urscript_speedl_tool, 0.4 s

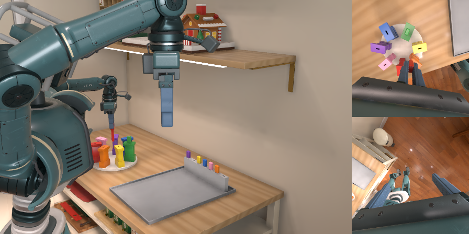R -18 197 703, 0 100 0, 1 0 -100, 110. L -305 531 1657, 1 100 1, 3 1 -100, 11. Base. Camera 737, 0 28 96, 100 1 0

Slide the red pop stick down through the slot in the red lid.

speedl(in_tool([0.000, 0.000, 0.000, 0.00, 0.00, 0.00]), a=5) # right
rq_move(0) # right
speedl(in_tool([-0.180, -0.058, 0.011, 0.00, -0.01, -0.47]), a=5) # left
rq_move(255) # left
set_base([0.000, 0.000, 0.000])
